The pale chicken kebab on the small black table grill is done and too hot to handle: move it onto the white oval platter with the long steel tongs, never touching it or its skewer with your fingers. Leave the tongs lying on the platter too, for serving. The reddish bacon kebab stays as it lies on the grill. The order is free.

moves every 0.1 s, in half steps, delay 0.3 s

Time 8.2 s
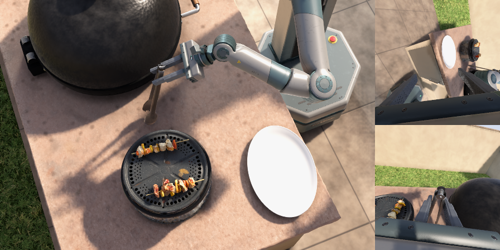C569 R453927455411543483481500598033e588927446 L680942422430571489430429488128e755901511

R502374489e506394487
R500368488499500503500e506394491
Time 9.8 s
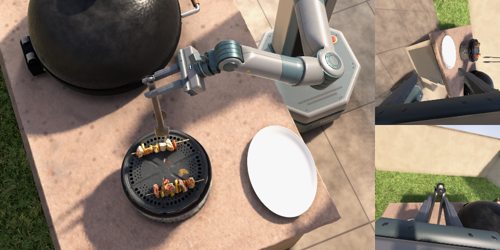C569 R453872415411542484482500598033e584887442 L680942422430571489430429488128e755901511

hold
R502496503500500500500
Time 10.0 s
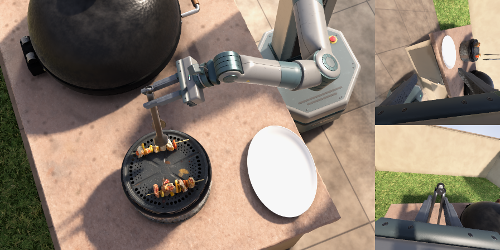C569 R453872410411542484482500598033e582888442 L680942422430571489430429488128e755901511

hold
hold
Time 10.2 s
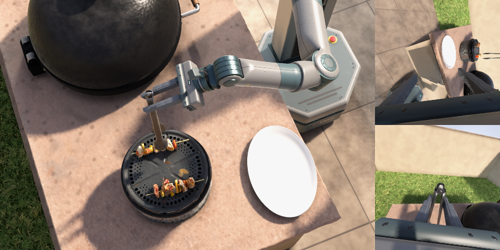C569 R453872408411542483482500598033e582888442 L680942422430571488430429488128e755901511

R499500503
R499506503
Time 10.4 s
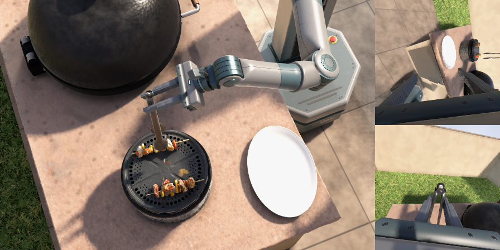C569 R453872408411542483482500598033e582888442 L680942422430571488430429488128e755901511

R498518501
R498532501
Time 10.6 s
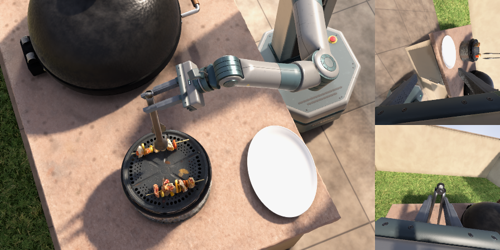C569 R453872408411542484482500598033e581888442 L680942422430571489430429488128e755901511

R498544501
R499552503
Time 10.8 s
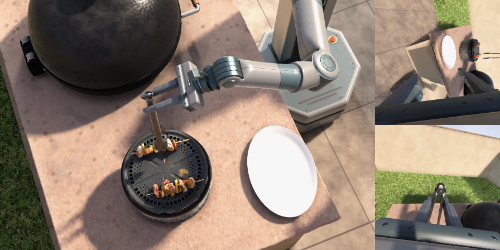C569 R452874408411542484482500598033e581889442 L680942422430571489430429488128e755901511

R499554503
R501552504
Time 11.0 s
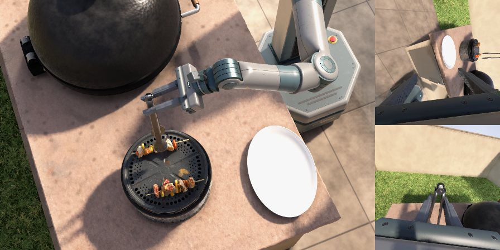C569 R452877408411542483482500598033e581890442 L680942422430571489430429488128e755901511

R502542506
R503532505
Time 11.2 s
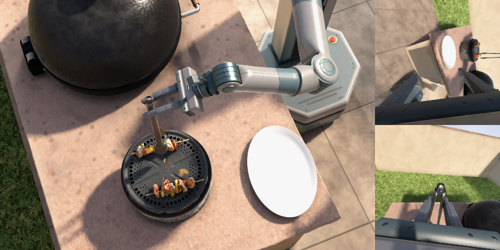C569 R452882407411542483482500598033e582893441 L680942422430571489430429488128e755901511

R503522505
R502514503
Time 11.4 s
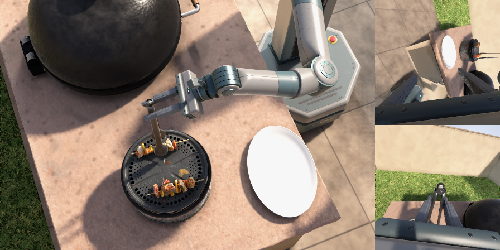C569 R452888407411542483482500598033e583898441 L680942422430571489430429488128e755901511

hold
R502502503
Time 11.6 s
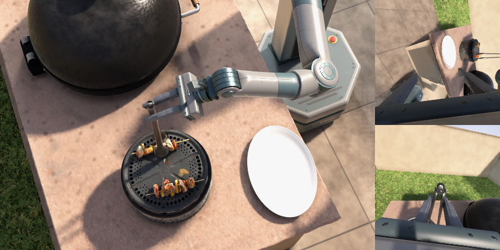C569 R452890407411542483482500598033e583899441 L680942422430571489430429488128e755901511

hold
hold
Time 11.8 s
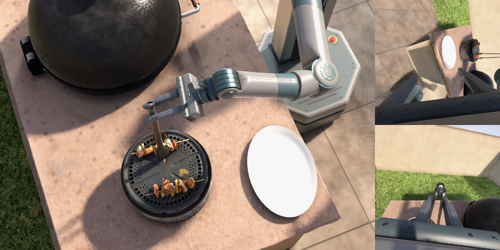C569 R452891408411542483482500598033e584901441 L680942422430571489430429488128e755901511

hold
R499502503502500499490
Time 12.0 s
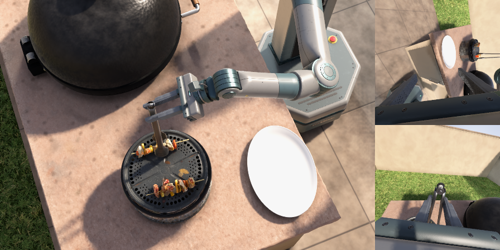C569 R452891408411542483482500598033e584901442 L681942422430571488430429488128e755901511

R501500504502500499490
R501490504499500498490
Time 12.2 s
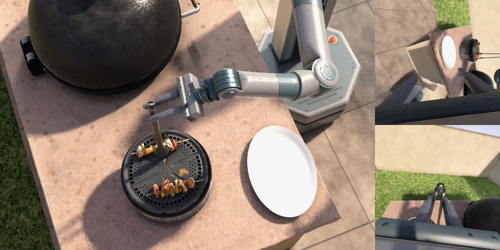C569 R452891408411542483482500598033e584901442 L681942422430571488430429488128e755901511

R501474504499500498490
R499448503500500500490
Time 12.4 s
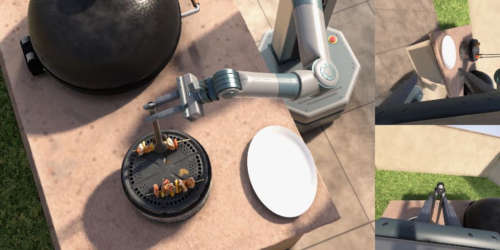C569 R452891408411542484482500598028e584901442 L681942422430571489430429488128e755901511

R501428504
R503430505
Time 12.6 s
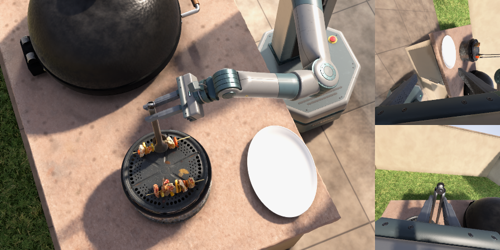C569 R452891408411543483482500598027e584901442 L680942422430571489430429488128e755901511

R504442507
R503466505498500501500
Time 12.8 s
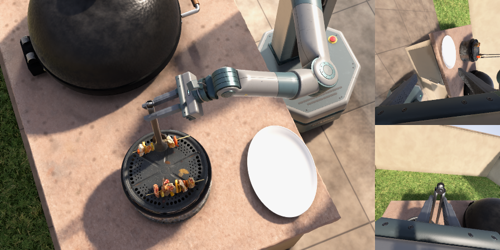C569 R452885407411543484482499598027e582896441 L680942422430571489430429488128e755901511

hold
hold
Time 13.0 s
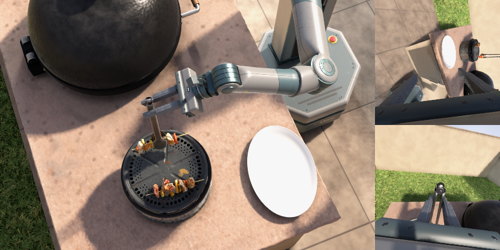C569 R452880407411543484482499598027e582894441 L680942422430571488430429488128e755901511

R501496504
hold
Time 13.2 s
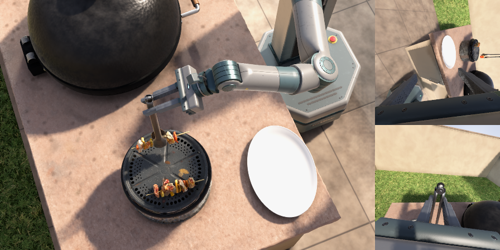C569 R452878407411543484482500598027e581891442 L681942422430571488430429488128e755901511

hold
hold
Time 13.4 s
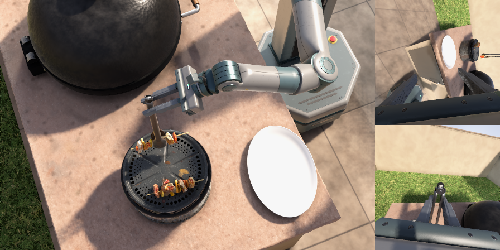C569 R452878407411542484482500598027e581891442 L680942422430571489430429488128e755901511

R504494507
R504494507
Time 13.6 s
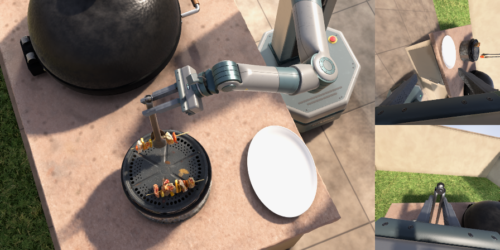C569 R452878407411542484482500598027e581891442 L680942422430571489430429488128e755901511

hold
hold
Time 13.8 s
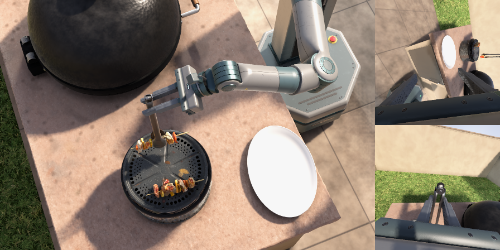C569 R452878408411542484482500598027e581891442 L680942422430571489430429488128e755901511

hold
R508488504
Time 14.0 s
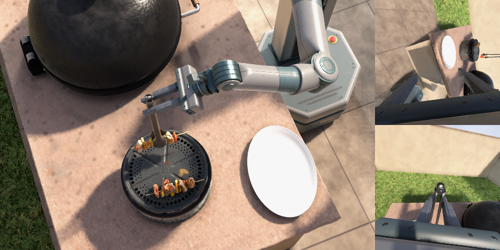C569 R452878408411542484482500598027e582891442 L680942422430571489430429488128e755901511

R514480503
R528468499498496501500
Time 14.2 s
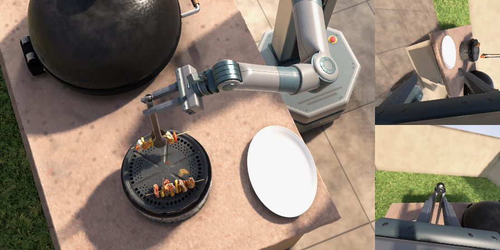C569 R452878408411542484482500598027e582891442 L680942422430571489430429488128e755901511

R542460494498492501500
R563456490498486501500
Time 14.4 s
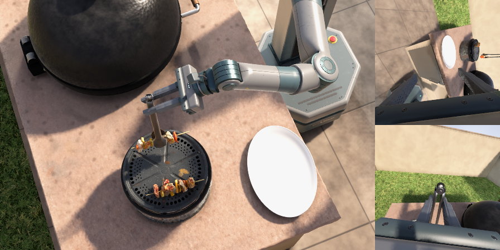C569 R453877408411543484482500598027e582890442 L680942422430571489430429488128e755901511

R579458486500478500500
R592468483500470500500
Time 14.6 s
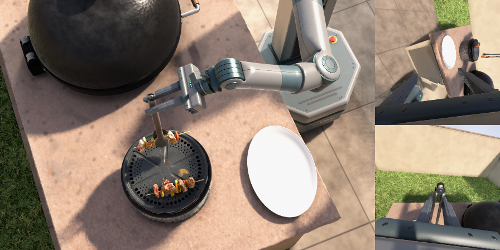C569 R455875407411542483481500598027e583890442 L680942422430571489430429488128e755901511

R599480480500464500500
R604490477498460501500
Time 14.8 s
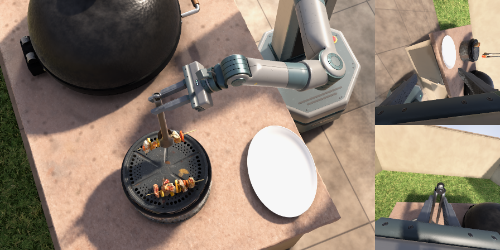C569 R462870405413542477474500597027e590886443 L680942422430571489430429488128e755901511

R606496476500458500500
R606496476500456500500
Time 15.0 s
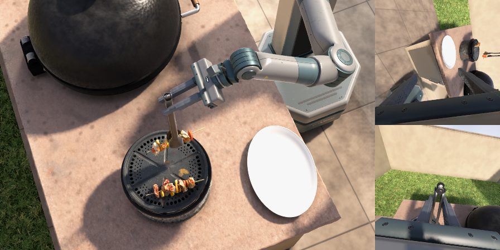C569 R468869404415542470467500594027e593884444 L680942422430571489430429488128e755901511

R607496477500456500500
R607496477500456500500
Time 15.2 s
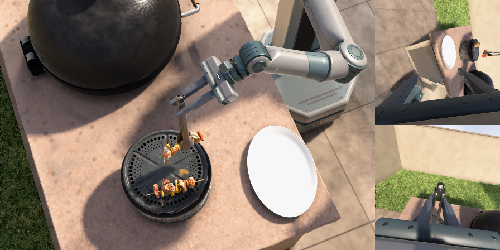C569 R478868401419542459455500589027e601883446 L680942422430571489430429488128e755901511

R609496476500456500500
R609496476500456500500
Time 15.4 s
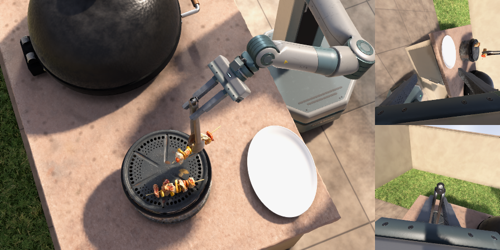C569 R490868398427542446441500580027e611880449 L680942422430571489430429488128e755901511

R608498479500456500500
R607504480500456500500
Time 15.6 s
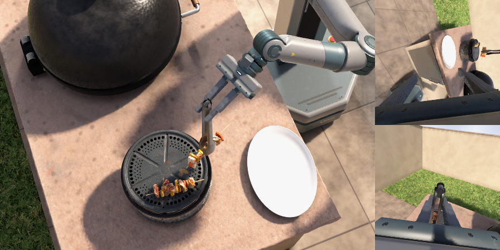C569 R497868396433542439433500574027e614879451 L680942422430571489430429488128e755901511

R602512481500456500500e539492522
R599524480500456500500e532496520
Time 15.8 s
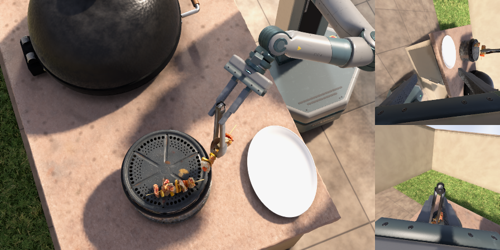C569 R509868393444542428421500561027e621877454 L681942422430571489430429488128e755901511

R593534482501456502500
R587550483501456502500
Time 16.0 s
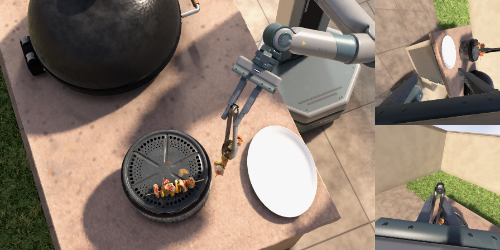C569 R518869391455542422414500550027e624876456 L681942422430571489430429488128e755901511

R581562485500456500500
R573572488500454500500
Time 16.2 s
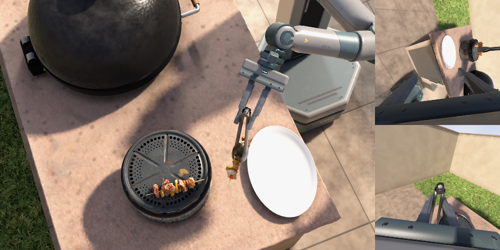C569 R527872388465542416408500538027e627876458 L681942422430571489430429488128e755901511

R568578491502454499500
R562582493502456499500
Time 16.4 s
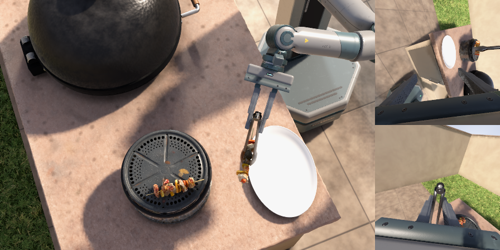C569 R533876387474542413404500529027e628877458 L681942422430571489430429488128e755901511

R559586492500456500500e486536485
R559588492501456502500e481528486
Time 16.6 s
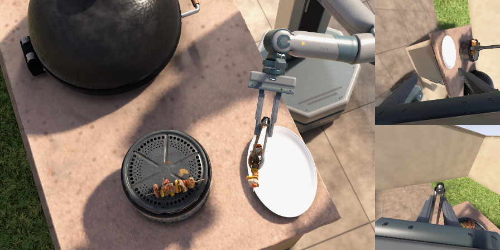C569 R541885385490542410401500511027e627881457 L681942422430571489430429488128e755901511

R558586493500456500500e481506489
R557586496502456499500e479486490
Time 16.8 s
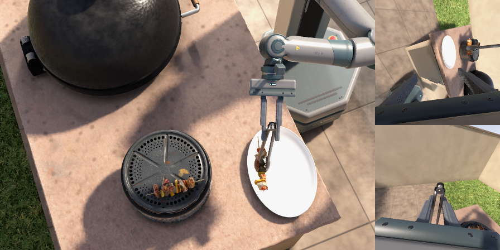C569 R545891384499542409400500501027e627883456 L681942422430571489430429488128e755901511

R555582497502458499500e475476490
R548570497501462502500e475476490
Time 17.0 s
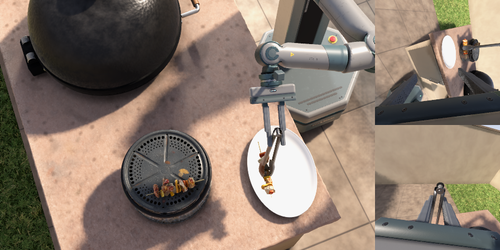C569 R552901383514542410401500484027e625886455 L681942422430571488430429488128e755901511

R538560499501470502500e473476492
R529540500500478500500e480480494
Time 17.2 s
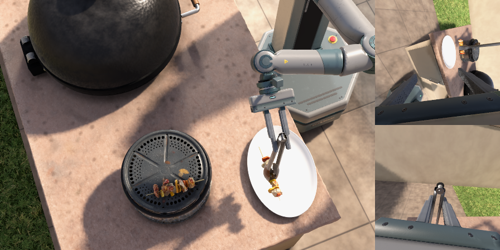C569 R557909382526542413404500471027e622883454 L681942422430571488430429488128e755901511

R521526503502486499500e486484497
R512510504502492499500
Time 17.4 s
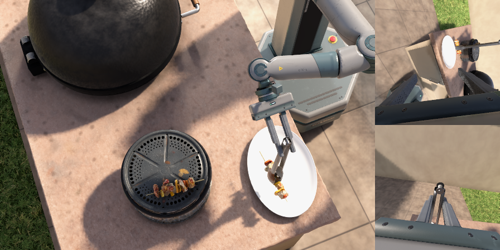C569 R560914382533542415407499464027e621882453 L681942422430571488430429488128e755901511

R505502504
hold
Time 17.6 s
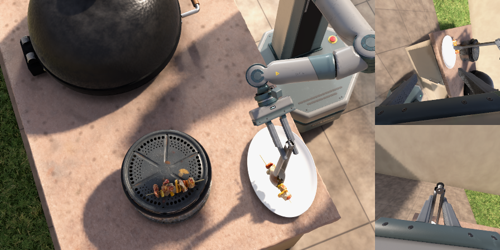C569 R562918381539542418410500457027e618879453 L681942422430571489430429488128e755901511

hold
hold
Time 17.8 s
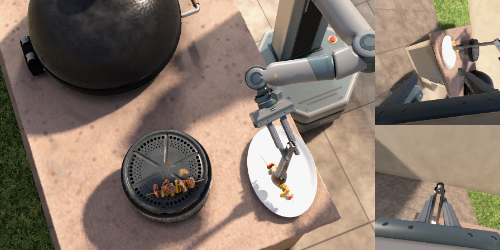C569 R563919381540542419410500456027e618879453 L681942422430571489430429488128e755901511

hold
hold
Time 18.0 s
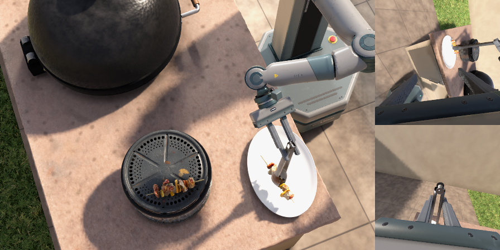C569 R563919381540542419410500455027e618879452 L681942422430571488430429488128e755901511

R498496504
R497496502
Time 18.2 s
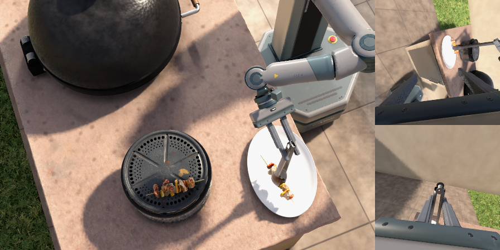C569 R563919381540542419410500456027e618879452 L681942422430571489430429488128e755901511

hold
hold
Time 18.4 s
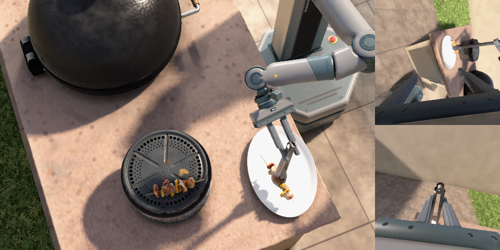C569 R563919381540542419410500456027e618879452 L681942422430571489430429488128e755901511

hold
hold
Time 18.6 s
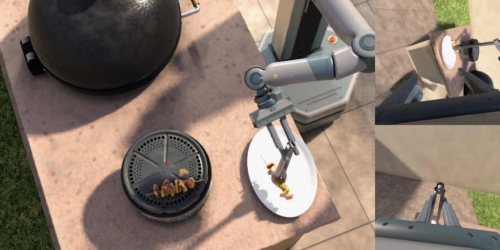C569 R563919381540542419410500456027e618879452 L681942422430571489430429488128e755901511

R501506504e500500500
R501518504e497496499
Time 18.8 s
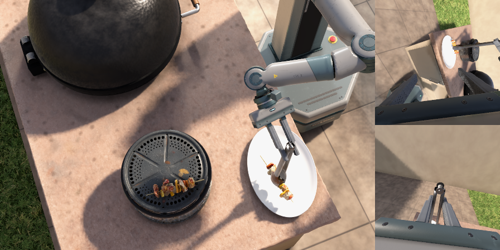C569 R563919381540542419410500456027e617879452 L681942422430571489430429488128e755901511

R499534503e492490498
R499546503e489488498
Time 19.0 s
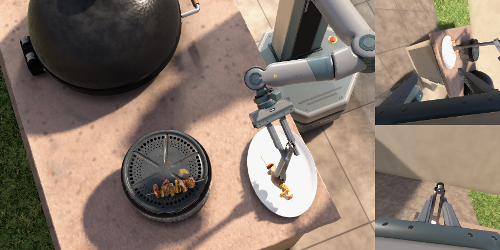C569 R563919381540542419410500456027e617879452 L681942422430571489430429488128e755901511

R499546503e486484497
R501540504e483484497
